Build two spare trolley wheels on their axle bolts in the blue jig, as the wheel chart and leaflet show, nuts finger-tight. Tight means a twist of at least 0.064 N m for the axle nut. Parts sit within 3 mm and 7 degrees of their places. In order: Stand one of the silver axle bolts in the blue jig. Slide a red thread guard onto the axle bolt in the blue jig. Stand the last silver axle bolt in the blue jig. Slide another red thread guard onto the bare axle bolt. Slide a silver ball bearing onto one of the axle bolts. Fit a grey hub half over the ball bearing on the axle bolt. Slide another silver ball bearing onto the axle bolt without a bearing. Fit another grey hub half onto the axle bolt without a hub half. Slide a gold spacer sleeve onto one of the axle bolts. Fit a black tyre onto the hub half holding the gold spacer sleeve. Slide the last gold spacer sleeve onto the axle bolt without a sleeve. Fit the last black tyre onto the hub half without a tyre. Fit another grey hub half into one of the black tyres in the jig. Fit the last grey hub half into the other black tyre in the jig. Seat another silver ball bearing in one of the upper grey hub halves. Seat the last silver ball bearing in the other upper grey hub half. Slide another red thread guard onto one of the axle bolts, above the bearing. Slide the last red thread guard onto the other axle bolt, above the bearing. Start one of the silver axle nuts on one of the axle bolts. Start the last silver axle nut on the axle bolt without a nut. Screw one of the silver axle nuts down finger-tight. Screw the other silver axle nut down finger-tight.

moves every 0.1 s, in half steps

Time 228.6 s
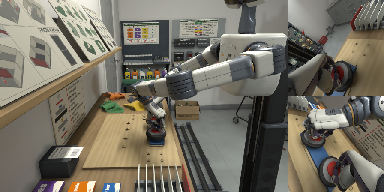C517 R511615508500600499412499452003t517534606i518558608m506544563r490543556l478542550e558567600 L511615470500600500415500552002t517466606i520442608m507455563r490457556l478458551e531546420

R501502498501446498500t500495500i500505500 L500500500500448500500t500506500i499495500e506506478
R500502496501414498500t500494501i499507499m500499505r500500503l500499504e483432525 L500500500500416500500t501506501i499493500m500501505r500500503l500501504
R497500498500402500500t500498500m500500506r500499504l500499503e464402520 L497500501500404500500t501502501i499495500m500502507r500501504l500501503
R496498500499408502500i499504499m500500506r500498507l501498505e456402506 L497502501503410499500m500502507r500502507l501502506
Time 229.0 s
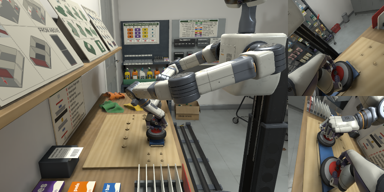C517 R512615507500600501443501418011t517528607i518565608m506544567r490542558l478541553e555556603 L511615470500600499400500509011t517472607i519435608m507457567r490458559l478459553e533548414

R494498501500416500500i499501500m500500506r500499504l501499502 L500500500503418499500t500498500i499500500m500500506r500501504l500500503
R497498501498418499500t500502499i500498499m500499505r500499505l501499505 L500498500502420501500r500499503l500500503
R499498497498414499500t501506498i501493498m500500501r500500501l501500502e469492470 L500498500500418500500m500499503r500500502e526508434
R500498496498410499500t500502500i500499500m500500502r500499503l500500503 L497500501500414500500r500500502l501500502
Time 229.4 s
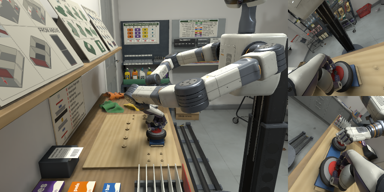C517 R511615508500600501488501401009t518530606i518565607m506543573r490541564l479539557e548547600 L511615470500600500407500463010t517471607i518435608m507457573r490458563l478460557e537550403

R500498496500398500500t500498501i500501501r500500502l500500502 L498500499502402501500
R502500497500386500500 L498502499502392501500r500501501e551502409
R502500497498380499500 L499500497502386501500r500501501l500501501
R502498497500382500500e445498405 L499500497502388501500
